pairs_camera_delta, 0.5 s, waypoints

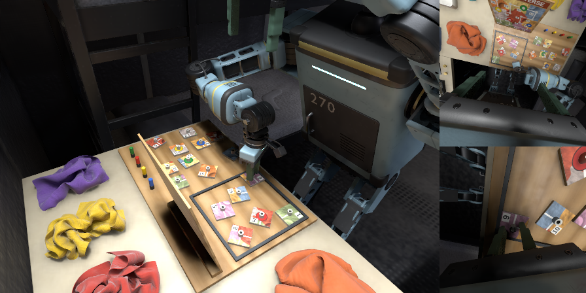R 103 84 882, 0 79 61, -51 52 -68, 28. L 61 -213 540, -1 79 61, -54 -51 67, 110. Base. Camera 637, 1 -79 -61

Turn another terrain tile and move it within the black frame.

R: position x=-5 y=-14 z=-18 rotation rx=+0.0 ry=-0.8 rz=-0.6 | L: position x=+0 y=+0 z=+0 | base forward=+0 left=+0 turn_left=+0.0
